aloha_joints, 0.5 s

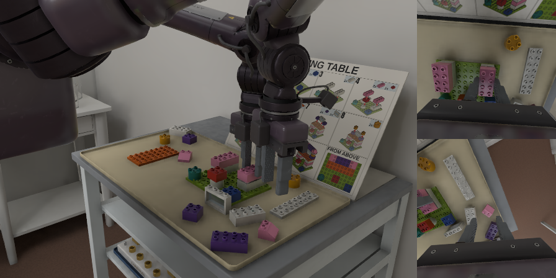R joints 120 46 -129 118 -66 10 -3, 425 -217 112, 0 0 -100, -35 -94 0, 42. L joints 93 -9 -112 58 -72 15 156, 526 -70 55, 0 0 -100, -3 -100 0, 31. Torso joints 685. Base. Camera -60 -610 422, 60 72 -35, 77 -64 0
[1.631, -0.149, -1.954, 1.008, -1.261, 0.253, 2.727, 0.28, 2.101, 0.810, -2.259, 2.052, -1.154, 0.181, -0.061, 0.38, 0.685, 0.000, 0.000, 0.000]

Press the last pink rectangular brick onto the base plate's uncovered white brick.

[1.603, -0.164, -1.971, 0.975, -1.245, 0.248, 2.712, 0.00, 2.098, 0.806, -2.260, 2.042, -1.153, 0.185, -0.067, 0.38, 0.685, 0.000, 0.000, 0.000]
